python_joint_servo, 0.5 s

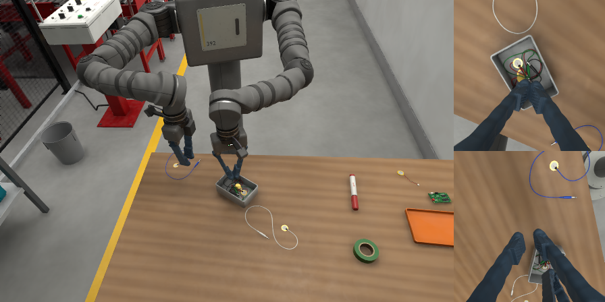R joints 87 36 -80 89 -135 122 127, 580 -187 151, 0 0 -100, -90 44 0, 14. L joints 73 -1 -66 64 102 -125 107, 616 -52 85, 11 1 -99, 11 -99 0, 0. Camera 1203 -97 806, -69 4 -72, 13 99 -7
right.servo_j([1.518, 0.623, -1.398, 1.547, -2.348, 2.121, 2.218])
right.gripper.move(0.014)
left.servo_j([1.276, -0.011, -1.155, 1.121, 1.778, -2.176, 1.867])
left.gripper.move(0.000)

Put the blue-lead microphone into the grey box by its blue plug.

right.servo_j([1.442, 0.701, -1.291, 1.584, -2.200, 2.076, 2.119])
right.gripper.move(0.000)
left.servo_j([1.261, 0.100, -1.191, 1.362, 1.919, -2.264, 1.919])
left.gripper.move(0.011)
